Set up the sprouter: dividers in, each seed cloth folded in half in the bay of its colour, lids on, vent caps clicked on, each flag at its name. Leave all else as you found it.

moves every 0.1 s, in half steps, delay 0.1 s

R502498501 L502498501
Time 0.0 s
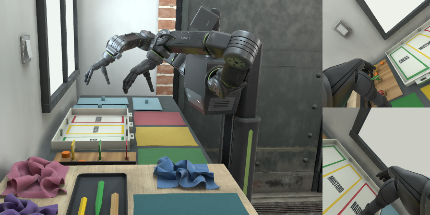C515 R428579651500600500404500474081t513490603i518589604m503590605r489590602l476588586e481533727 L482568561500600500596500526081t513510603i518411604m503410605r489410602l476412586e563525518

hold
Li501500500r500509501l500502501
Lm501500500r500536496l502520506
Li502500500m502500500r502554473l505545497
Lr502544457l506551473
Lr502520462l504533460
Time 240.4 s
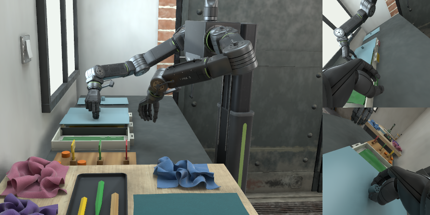C515 R431612626501600497507497400014t513525604i520552605m505552605r491536547l481535543e473564707 L494601585507600505556500417019t513476604i517445605m504445605r489445602l477444592e566532534

R500500500
hold
R500502503
hold
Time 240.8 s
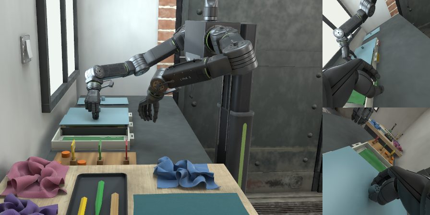C515 R430612625500600498508498400014t513525604i520552605m505552605r491536547l481535543e473564706 L494601584507600505556500417019t513476604i517445605m504445605r489445602l477444592e566532534

hold
hold
R502500504
R502504504
R502504504e498494499
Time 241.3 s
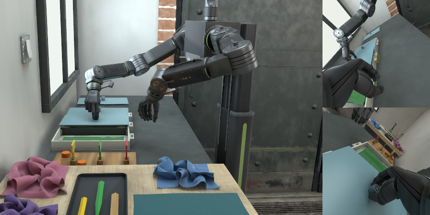C515 R430612625500600498508498400014t513525604i520552605m505552605r491536547l481535543e473564706 L494601585507600505556500417019t513476604i517445605m504445605r489445602l477444592e566532534

R502504504
R499504504
R502504504
R502504504
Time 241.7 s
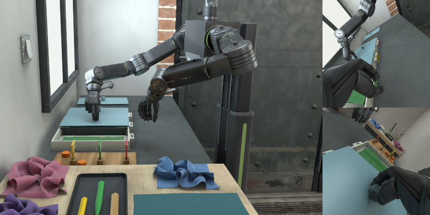C515 R430614626500600497508497400014t513525604i520552605m505552605r491536547l481535543e473563706 L494601585507600505556500417019t513476604i517445605m504445605r489445602l477444592e566532534

R503504502
R500504503
R502504501
hold
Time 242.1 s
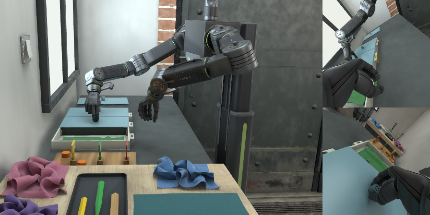C515 R430615626500600498508498400014t513525604i520552605m505552605r491536547l481535543e473564706 L494601585507600505556500417019t513476604i517445605m504445605r489445602l477444592e566532534

hold
Rt501510497i499496499m500495498
R500498503t500503499i500499499m500498499
Rt500499500i500501500m500501500
R502496504t500499500i500501500m500501500
Rt500498500i500502500m500502500
R503496502t500498500i500502500m500502500
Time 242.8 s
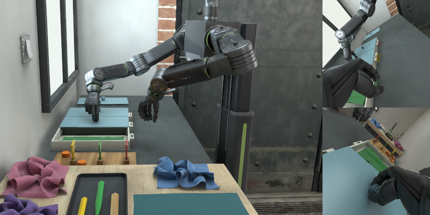C515 R430615626500600498508498400018t513523604i520553605m506554605r491536547l481535543e473564706 L494601584507600505556500417019t513476604i517445605m504445605r489445602l477444592e566532534

Rt500495500i500506500m500506500r500499501l500500501
Rt500490500i500511500m500511500l500500502
Rr500498505l500499503
R500498503r500499504l501498505
